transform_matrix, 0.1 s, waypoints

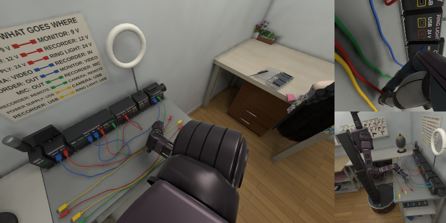R 312 -393 18, -26 -58 -77, 90 -44 3, 0, tips 12 32 106, 14 45 106, 5 37 58, -8 34 51, -18 34 46. Base. Head -59 52. Camera 88 -67 697, 31 -53 -79, -86 -51 0
matrix: 0.357 0.897 -0.261 0.312 0.681 -0.441 -0.584 -0.393 -0.639 0.031 -0.769 0.018; gripper: 0.000; thumb: 0.012 0.032 0.106; index: 0.014 0.045 0.106; middle: 0.005 0.037 0.058; ring: -0.008 0.034 0.051; little: -0.018 0.034 0.046
base: 0.000 0.000 0.000
head: -1.038 0.908

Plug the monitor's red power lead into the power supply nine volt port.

matrix: 0.356 0.897 -0.261 0.313 0.681 -0.441 -0.584 -0.393 -0.639 0.030 -0.768 0.018; gripper: 0.014; thumb: 0.012 0.021 0.104; index: 0.012 0.058 0.105; middle: 0.005 0.037 0.062; ring: -0.008 0.034 0.054; little: -0.018 0.034 0.049
head: -1.026 0.909
